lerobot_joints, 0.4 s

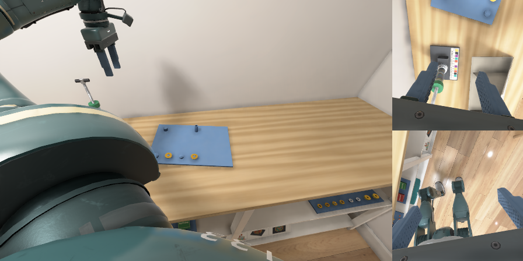R joints 135 46 -106 109 -55 97 -119, 372 -188 396, 0 0 -100, 0 -100 0, 110. L joints 38 114 -32 82 -73 101 -65, 261 638 350, 0 0 -100, -70 -72 0, 55. Torso joints 401. Base. Head 46 42. Camera 87 60 556, 52 54 -67, 72 -69 0
{"right_j1.pos": 135.4, "right_j2.pos": 46.2, "right_j3.pos": -105.7, "right_j4.pos": 109.4, "right_j5.pos": -55.1, "right_j6.pos": 97.1, "right_j7.pos": -118.9, "right_grip.pos": 100, "left_j1.pos": 38.3, "left_j2.pos": 113.6, "left_j3.pos": -32.1, "left_j4.pos": 81.5, "left_j5.pos": -72.6, "left_j6.pos": 100.8, "left_j7.pos": -64.9, "left_grip.pos": 50, "t1.pos": 400.9, "forward.pos": 0.0, "left.pos": 0.0, "turn_left.pos": 0.0, "pan.pos": 46.0, "tilt.pos": 42.0}

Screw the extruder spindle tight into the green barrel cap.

{"done": true}
